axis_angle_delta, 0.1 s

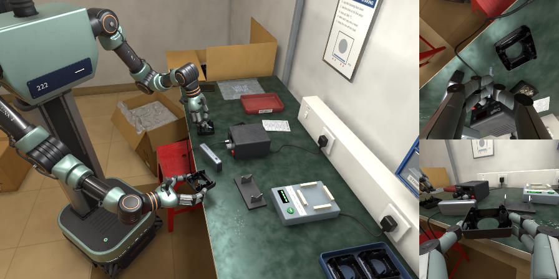R 613 65 61, 33 92 -21, 94 -34 -1, 73, tips 0 -48 145, 12 42 147, -12 41 146. L 460 337 95, 26 10 -96, -8 99 8, 0, tips 0 3 144, 12 -2 145, -12 -2 145. Camera 1005 -404 773, -44 63 -64, 82 57 -1

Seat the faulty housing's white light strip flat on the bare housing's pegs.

right position: 0.0 0.0 0.0; gripper: 5.9; thumb: 0.0 2.5 -0.3; index: 0.0 -2.1 -0.3; middle: 0.0 -2.0 -0.3
left position: 2.2 -1.5 0.2; rotation: -0.23 -0.13 0.96 16.7; thumb: 0.0 -1.4 -0.8; index: 0.0 1.0 -0.5; middle: 0.0 0.9 -0.4
